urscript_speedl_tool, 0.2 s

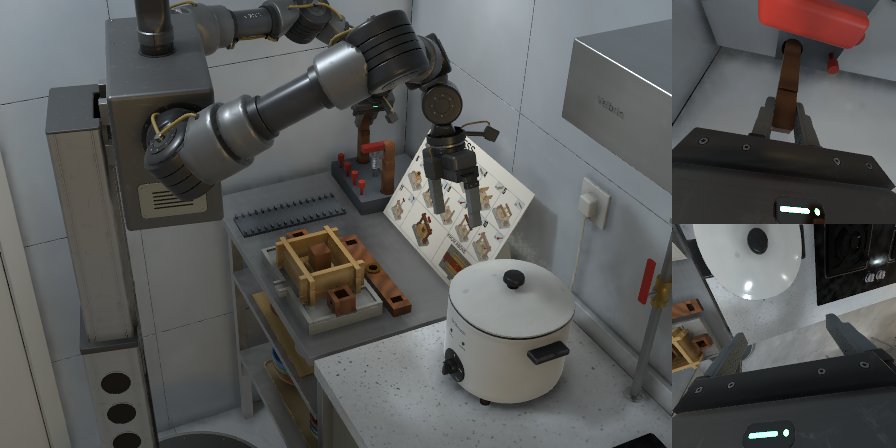R 222 906 1360, 17 94 -28, 43 -33 -84, 110. L 79 1148 2176, -18 87 47, -93 0 -36, 26. Base. Camera 1316, 0 56 83, 100 0 0

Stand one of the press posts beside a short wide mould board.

speedl(in_tool([0.000, 0.000, 0.000, 0.00, 0.00, 0.00]), a=5) # right
rq_move(0) # right
speedl(in_tool([-0.051, 0.002, -0.097, 0.00, 0.00, 0.00]), a=5) # left
rq_move(222) # left
set_base([0.000, 0.000, 0.00])
